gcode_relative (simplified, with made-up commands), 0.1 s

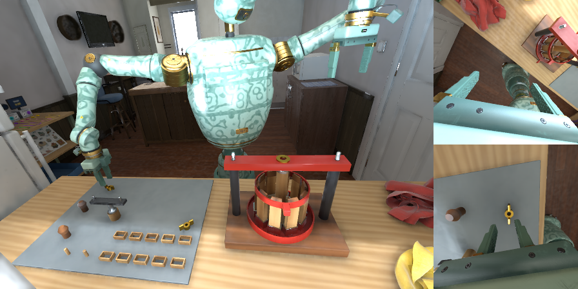R 125 -615 71, -1 1 -100, -94 34 1, 38. L 398 255 427, 0 0 -100, 0 -100 0, 110. Base. Camera 898 -304 543, -86 21 -47, 28 96 -9

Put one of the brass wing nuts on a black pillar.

T1 G91 G1 X-3.5 Y-1.3 Z-2.9 A0.0 B-0.1 C-2.2 S37.7
